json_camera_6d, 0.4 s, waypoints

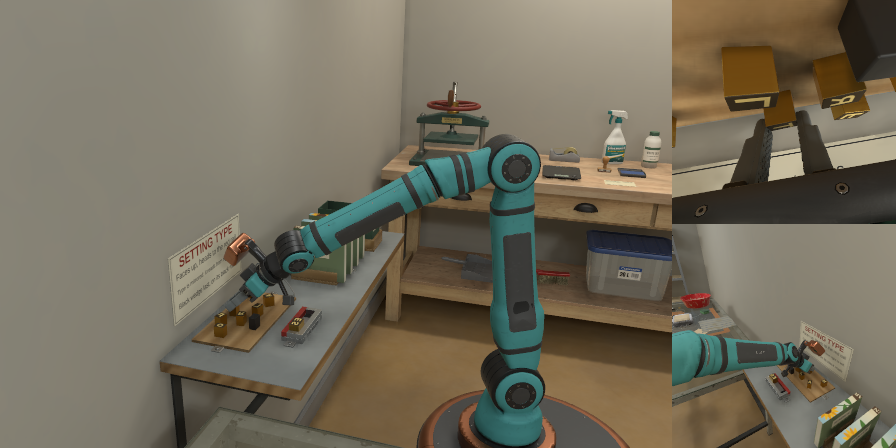R -262 201 1544, -72 60 35, -18 32 -93, 25. Base. Camera 738, 1 -94 -33
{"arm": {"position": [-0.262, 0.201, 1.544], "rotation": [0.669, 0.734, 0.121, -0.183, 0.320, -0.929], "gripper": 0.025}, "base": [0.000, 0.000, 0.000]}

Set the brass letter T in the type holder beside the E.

{"arm": {"position": [-0.235, 0.176, 1.525], "rotation": [0.621, 0.784, -0.029, -0.414, 0.296, -0.861], "gripper": 0.000}, "base": [0.000, 0.000, 0.000]}
